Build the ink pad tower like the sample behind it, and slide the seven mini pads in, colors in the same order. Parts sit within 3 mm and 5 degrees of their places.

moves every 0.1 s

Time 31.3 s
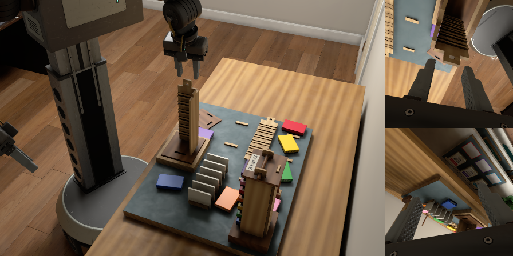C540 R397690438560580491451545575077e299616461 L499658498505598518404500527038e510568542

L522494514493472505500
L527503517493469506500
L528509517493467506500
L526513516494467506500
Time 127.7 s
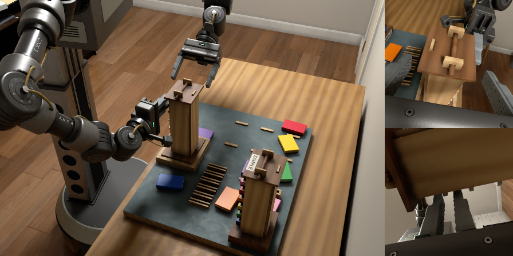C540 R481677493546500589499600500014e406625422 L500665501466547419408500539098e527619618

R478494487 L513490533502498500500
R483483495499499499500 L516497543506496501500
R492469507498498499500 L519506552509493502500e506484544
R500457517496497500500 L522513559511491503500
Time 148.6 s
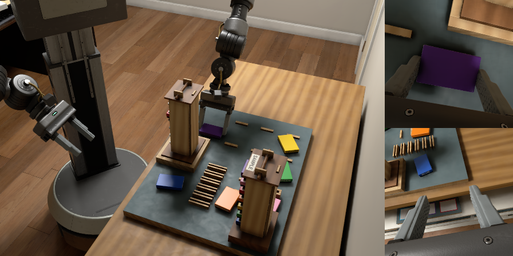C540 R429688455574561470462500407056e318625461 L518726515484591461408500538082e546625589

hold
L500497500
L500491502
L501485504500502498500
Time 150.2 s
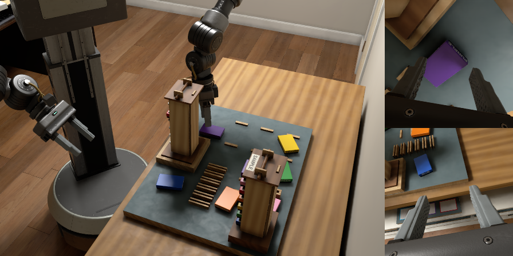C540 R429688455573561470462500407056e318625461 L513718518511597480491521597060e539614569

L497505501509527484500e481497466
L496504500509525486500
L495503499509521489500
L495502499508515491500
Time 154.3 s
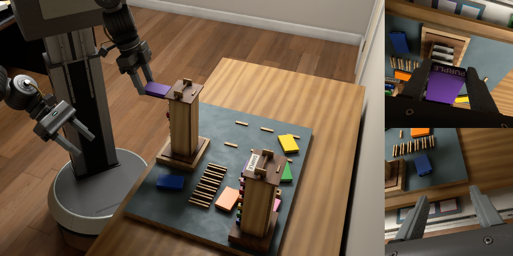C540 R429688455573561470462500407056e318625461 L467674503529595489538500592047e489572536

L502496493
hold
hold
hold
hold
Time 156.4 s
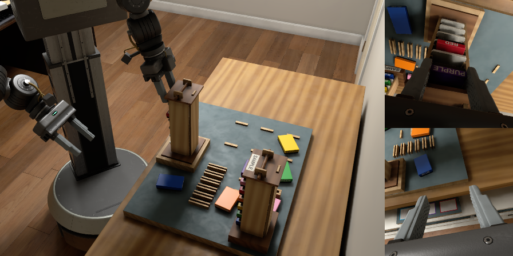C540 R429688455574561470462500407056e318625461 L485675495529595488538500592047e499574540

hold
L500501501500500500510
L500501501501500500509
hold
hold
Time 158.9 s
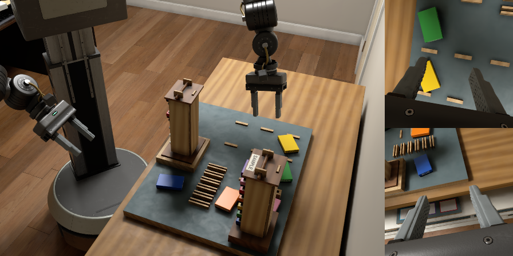C540 R429688455573561470462500407056e318625461 L559694492508593463410522537059e541604574

L540548505493473512500
L537548508494473512500
L532544510495475511500
L524537509496479509500
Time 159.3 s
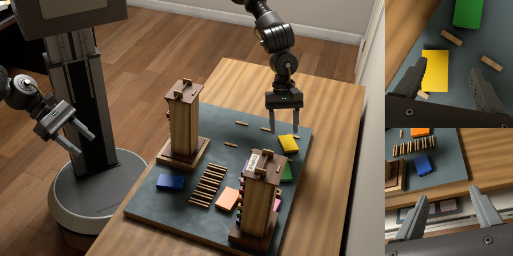C540 R429688455573561470462500407056e318625461 L575713496507591459400507500059e541621574

L517528508497484507500
L512520506498488505500
L507512503499493503500
hold
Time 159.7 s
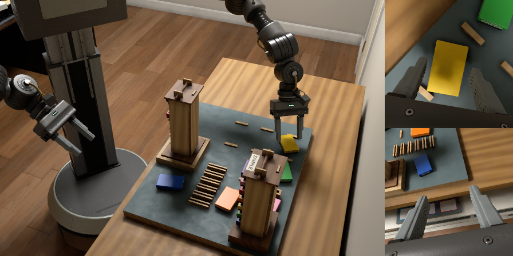C540 R429688455573561470462500407056e318625461 L579721498507591458401500485059e540630573

L500501500
L500500501500500500500
hold
hold
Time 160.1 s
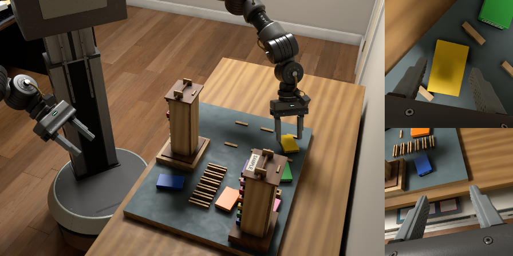C540 R429688455574561470462500407056e318625461 L579721499506591458401500485059e540630573

L500504500
L500509500
L499512501
L500511500
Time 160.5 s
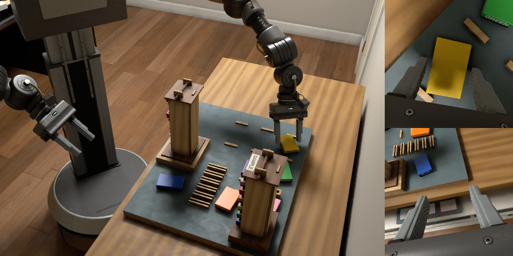C540 R429688455573561470462500407056e318625461 L579724499506591458401500485059e539633572

L500507500
L499503500500500501483
hold
L500499500
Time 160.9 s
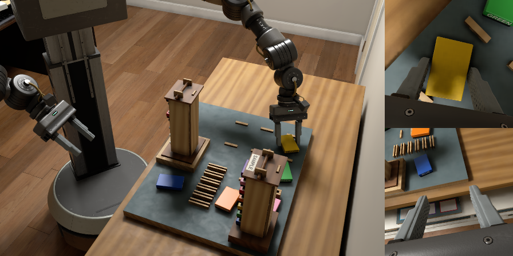C540 R429688455573561470462500407056e318625461 L579726499506591458401499485048e538634571

hold
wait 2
L500499500500500500493
L500494500500500500504
L499487500
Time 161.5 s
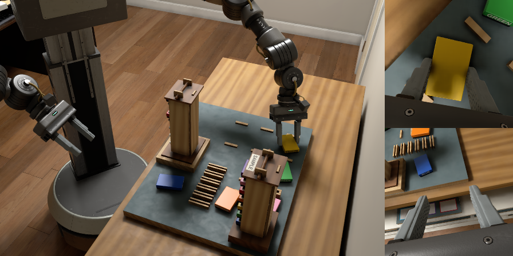C540 R429688455573561470462500407056e318625461 L579725499506591458401499485047e538634571

L496479501501497500500
L490473502503494502500
L477470505507487503500
L464472507510482505500
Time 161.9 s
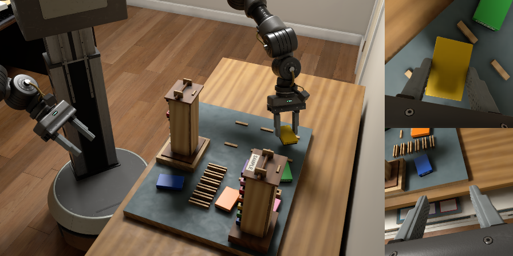C540 R429688455573561470462500407056e318625461 L575715500508593463403498476047e542625575

L454477509512478504500e501476497
L450482512512477503500e498480493
L448487514510478501500
L448491515508479500500
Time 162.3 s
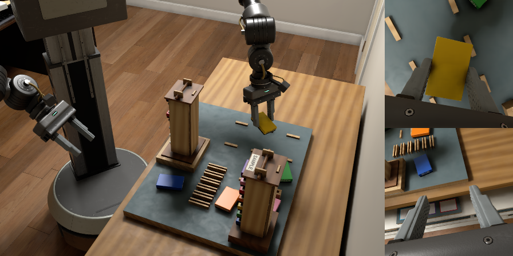C540 R429688455574561470462500407056e318625461 L555707504513597481416501446047e542617574

L449496516506481499500
L449500517505483498500
L450505518503484497500e492493483
L451508518501485496500e490488479
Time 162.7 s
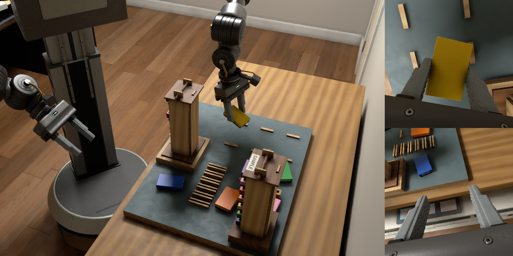C540 R429688455573561470462500407056e318625461 L534706511520598490432507427047e540615570

L454512519499487495500e489493478
L455516519497489495500e486498475
L457521520494490494500e484507474
L461523517492490494500e478510470
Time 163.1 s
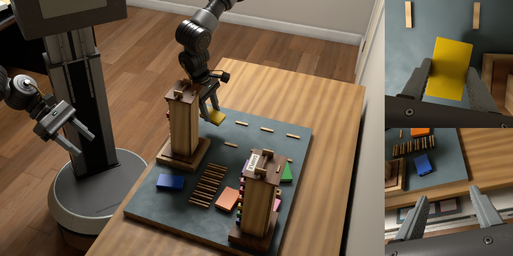C540 R429688455574561470462500407056e318625461 L516712519529595490446508416047e534614560

L466526512492490494500e474515466
L473524505492490495500e471518468
L483519500494491497500
L492510496496493498500
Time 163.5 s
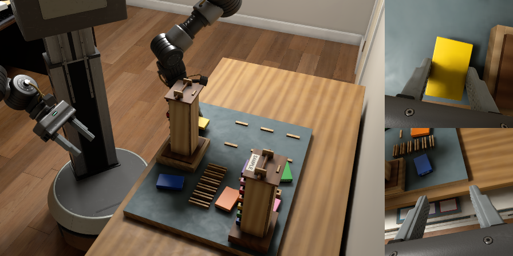C540 R429688455574561470462500407056e318625461 L504722522538591484458502409047e523621548

L498505497498496499500
L500501499499498500500
hold
hold
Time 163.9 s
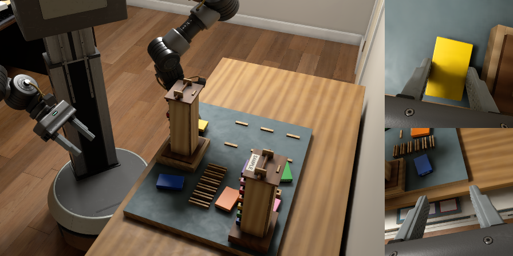C540 R429688455573561470462500407056e318625461 L504723521539591484462500407047e522623546

L500500500
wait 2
L500501500
L499503500
L499505500
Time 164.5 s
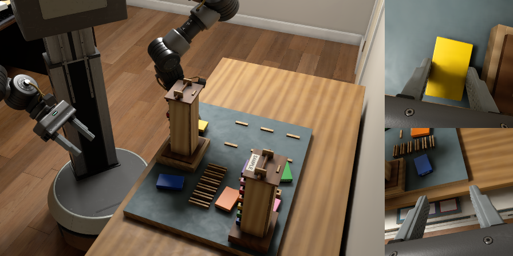C540 R429688455573561470462500407056e318625461 L504724521539591484462500408047e522623546

L500506501
L500505501
hold
hold
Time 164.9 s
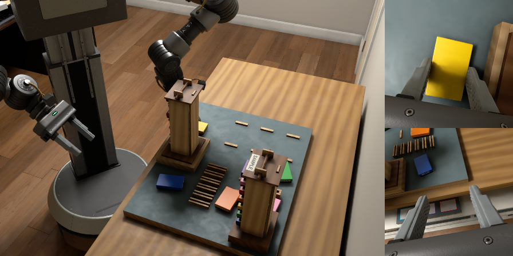C540 R429688455574561470462500407056e318625461 L504726521539591484462500407047e522625547

L500501500500500500510
hold
hold
hold
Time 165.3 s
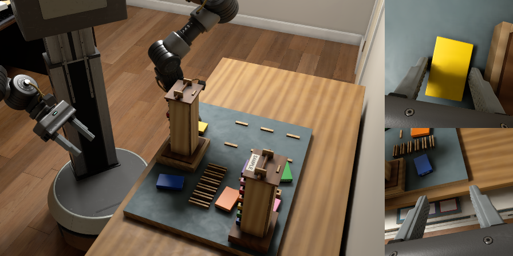C540 R429688455573561470462500407056e318625461 L504726521539591484462500407057e522625547

R502501502500500500504 L499496500
R506502506 L497490501
R512505513 L495480501500502500500e498480495
R519509521 L495470501501505501500e498465495
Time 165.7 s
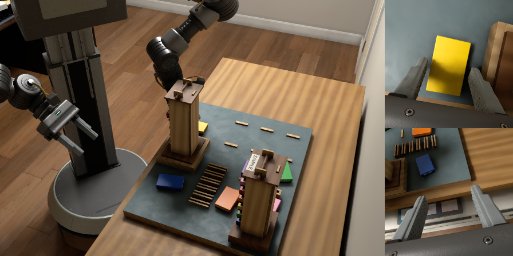C540 R431689457573561470462500407060e321626461 L502722521539591483461500408057e521621546

R528513531499499499500 L496459501502512503500e507455505
R535515540 L500449499503520505500
R540515545498499499500 L503443498503526505500
R542514548e555525505 L506441498502530505500
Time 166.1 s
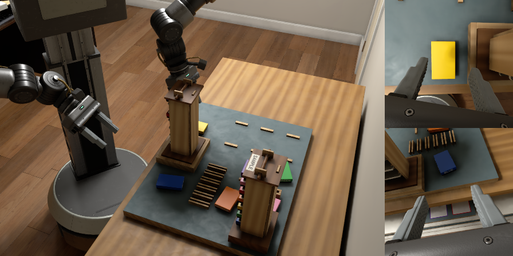C540 R445695472575559470463499407060e338635460 L502702521529593478439500421057e528602554

R542514548499499500500e557520507 L508440498502531504500
R542513547 L508440497501531502500
R542513546500499500500 L509441497500531500500
R543513546 L510440498499531500500e514471554
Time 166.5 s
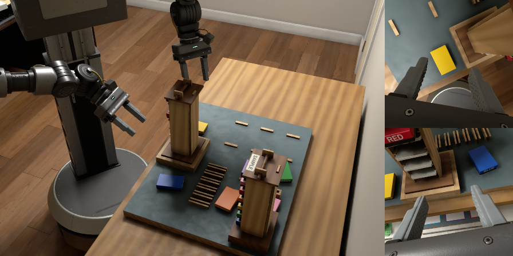C540 R463701492575559471464499407060e362644465 L505677520514594469411499455057e538586576

R543514545 L511440499498531499500
R544515545500501500500 L512440500497531498500
R543517542501502500500 L512445501496528498500
R542521540501502501500 L511451500495524499500
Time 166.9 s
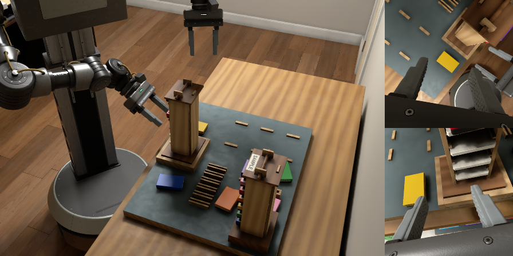C540 R482708510575560470463499407060e385654478 L510652520501593462400500497057e542578597

R537523534501501501500 L509463499496518500500
R530524528 L506475498497512500500e500495516
R521520519 L503487498498507500500
R513515512 L501495498
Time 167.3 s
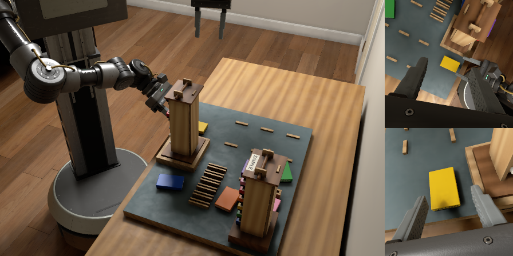C540 R495717523574561470462500407060e398659492 L513641520493591458401500517057e543576605

R507509505
hold
hold
hold
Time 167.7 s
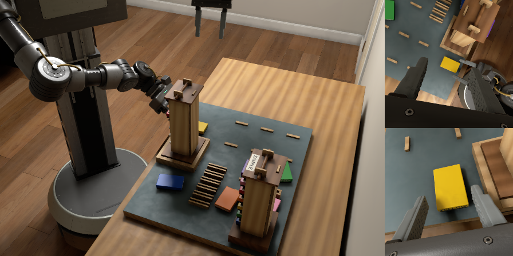C540 R497719524574560470462500407060e400659494 L513640519493591458402500517057e543577605

R499506500
R498512500500500499500
R499516500
R499515500
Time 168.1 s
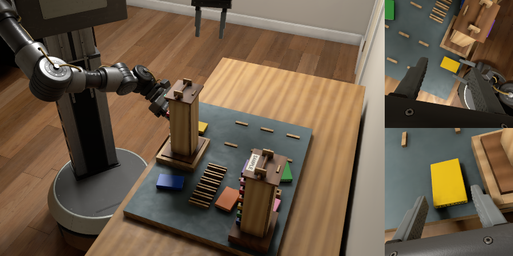C540 R496723524574560470462500407060e401660495 L513640519493591458401500517057e543577605

R499509501
R499503500500500500482
hold
hold
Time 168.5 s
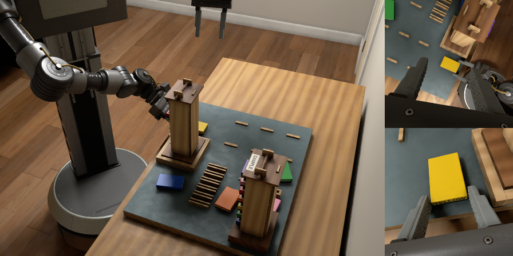C540 R496726524574560470462500407048e401660496 L513640519493591458401500517057e543577605

R500500500
R500499500
R500495500500500500493
R499488500500500500504
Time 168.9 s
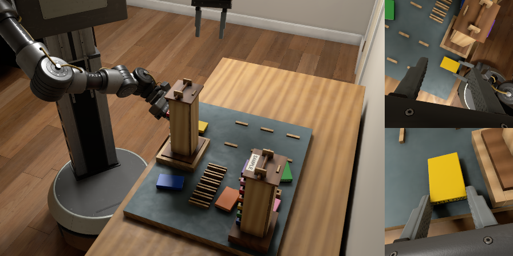C540 R496724524574560470462500407047e401660495 L513640519493591458401500517057e543577605

R496480500
R490474499501499500500
R476475498502498500500
R460479495502497500500
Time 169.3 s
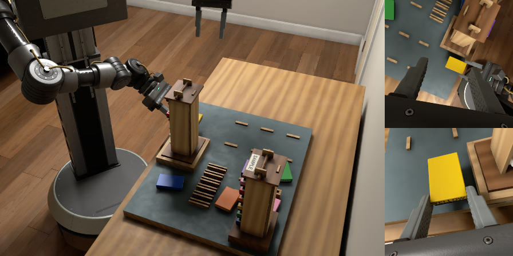C540 R489715524575561472464501407047e396658490 L513640519493590458401500517057e543577605

R449482490
R447482484500500501500
R456483475499502501500
R468485468499503500500
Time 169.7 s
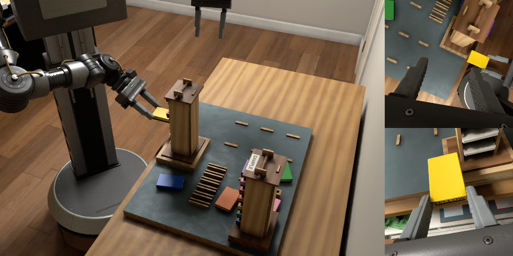C540 R470707516574561472464501407047e380656477 L513640519493591458402500517057e543577605

R484488464499503500500
R496490465499502500500
R503493473
R504495482
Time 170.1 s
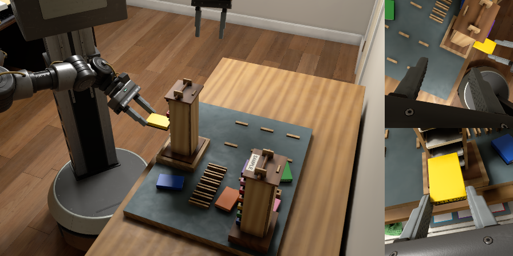C540 R468704503574561470462500408047e372652471 L513640519493591458401500517057e543577605

R502498491
R501499497
hold
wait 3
R500500501
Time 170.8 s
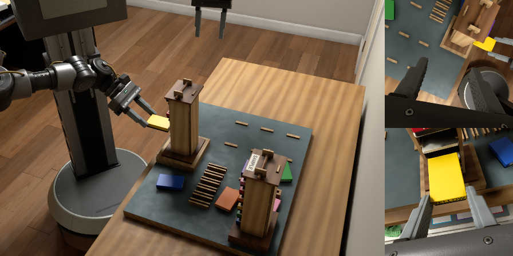C540 R468703502574560470462500408047e371651470 L513640519493591458401500517057e543577605

hold
hold
hold
R503499498
R505499497
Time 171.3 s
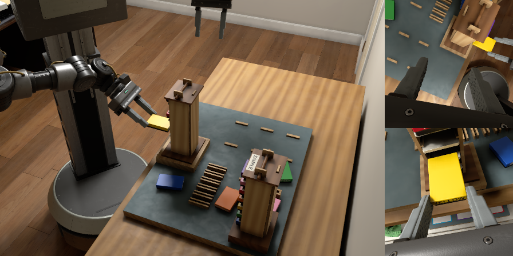C540 R469703502574560470462500408047e371651471 L513640519493591458401500517057e543577605

R508499496
R510499496
R514500494
R518500493
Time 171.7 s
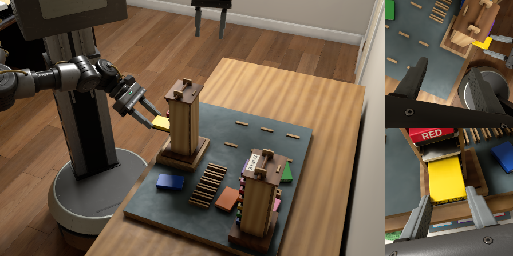C540 R473703500574560470462500408047e374650471 L513640519493591458401500517057e543577605

R524500490
R527499488
R523499491
R515500494
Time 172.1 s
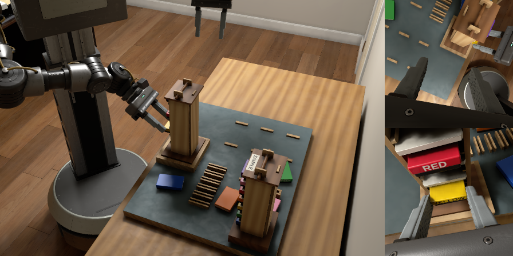C540 R483703495574561470462500408047e380649473 L513640519493591458401500517057e543577605

R507501497
R502501498
R500501500
hold
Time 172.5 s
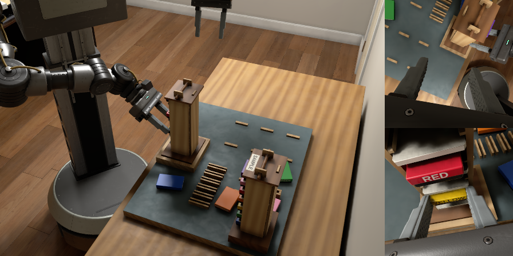C540 R485704494574560470462500408047e381649474 L513640519493591458401500517057e543577605

hold
R499500501500500500510
R499500500500500500509
hold
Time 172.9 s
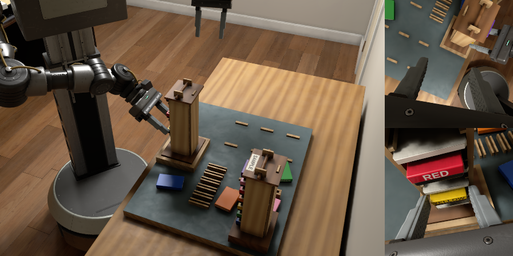C540 R485704494574560469462500408057e381649474 L513640519493591458401500517057e543577605

R500500500
R498499501
R493496503
R486495504501499501500
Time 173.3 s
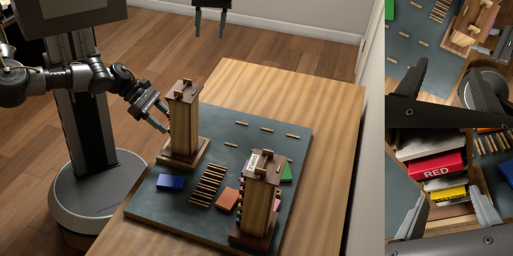C540 R483703495574560470462500408056e380649474 L513640519493591458401500517057e543577605

R479495503
R476501495501497503504
R477512480501494505500
R482520465501492506500
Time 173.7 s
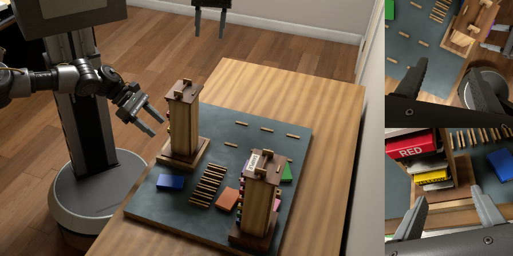C540 R474705491572565475468500405060e372648470 L513640519493590458401500517057e543577605

R489524454501492506500
R496523449501492506500
R501521447500492505500
R506517452500493503500
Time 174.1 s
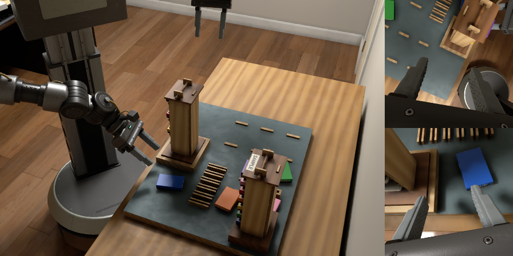C540 R473715469569570484479498402060e366645466 L513640519493591458401500517057e543577605

R509515460501495502500
R510512470502496502500
R508508481501498502500
R505504490501499501500
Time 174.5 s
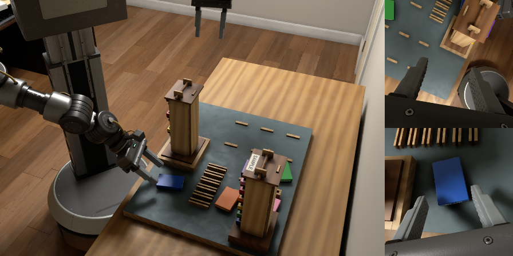C540 R476719458568572489484500401060e371644468 L513640519493591458401500517057e543577605

hold
R500500500500500500500
hold
hold
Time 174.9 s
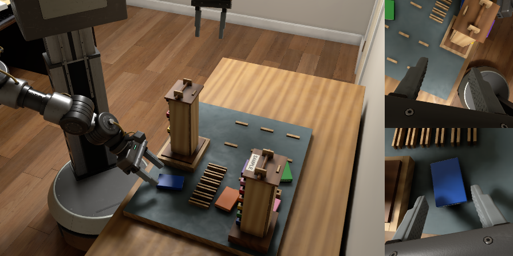C540 R477719458568572489484500401060e371644468 L513640519493591458401500517057e543577605

R500507500499500500500
R500513500
R500516500
R500513500
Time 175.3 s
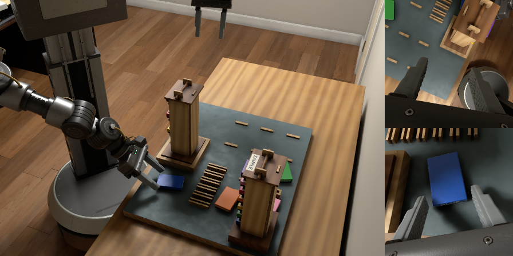C540 R477724458568572489484500401060e372647469 L513640519493591458401500517057e543577605

R499509500
hold
hold
R500500500500500500482
